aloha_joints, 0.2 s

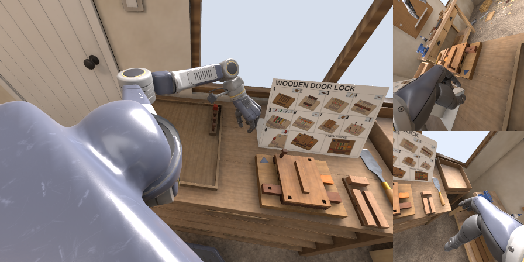R joints 50 85 -56 99 63 -97 37, 530 -239 330, 0 0 -100, 100 0 0, 96, tips 15 -12 123, 21 106 124, 4 106 125, -13 107 122, -28 104 102. L joints 66 80 -92 72 121 -72 -90, 504 316 131, 15 -4 -99, -9 99 -5, 11, tips 15 -29 124, 15 -66 125, 6 -44 74, -10 -40 66, -21 -39 59. Torso joints 606. Base. Head 54 49. Camera 80 63 643, 38 53 -76, 81 -59 0
[1.160, 1.404, -1.611, 1.258, 2.116, -1.260, -1.567, 0.12, 0.015, -0.029, 0.124, 0.015, -0.066, 0.125, 0.006, -0.044, 0.074, -0.010, -0.040, 0.066, -0.021, -0.039, 0.059, 0.869, 1.478, -0.971, 1.720, 1.102, -1.687, 0.649, 1.00, 0.015, -0.012, 0.123, 0.021, 0.106, 0.124, 0.004, 0.106, 0.125, -0.013, 0.107, 0.122, -0.028, 0.104, 0.102, 0.606, 0.000, 0.000, 0.000, 0.940, 0.863]

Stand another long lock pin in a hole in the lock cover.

[1.313, 1.423, -1.639, 1.315, 2.107, -1.173, -1.374, 0.12, 0.015, -0.029, 0.124, 0.015, -0.065, 0.125, 0.006, -0.044, 0.074, -0.010, -0.040, 0.066, -0.021, -0.039, 0.059, 0.869, 1.479, -0.971, 1.719, 1.102, -1.687, 0.649, 1.00, 0.015, -0.012, 0.123, 0.021, 0.106, 0.124, 0.004, 0.106, 0.125, -0.013, 0.107, 0.122, -0.028, 0.104, 0.102, 0.606, 0.000, 0.000, 0.000, 0.937, 0.863]
